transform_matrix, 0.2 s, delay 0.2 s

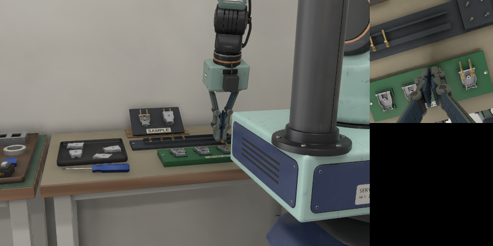R 445 59 905, 21 -2 -98, -3 -100 1, 3. Base. Camera -486 393 1179, 94 -24 -25, -25 -97 1
matrix: 0.977 -0.034 0.210 0.445 -0.031 -0.999 -0.015 0.059 0.211 0.008 -0.978 0.905; gripper: 0.003
base: 0.000 0.000 0.000

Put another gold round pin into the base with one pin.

matrix: 0.979 -0.025 0.202 0.445 -0.024 -1.000 -0.005 0.060 0.202 0.000 -0.979 0.896; gripper: 0.000
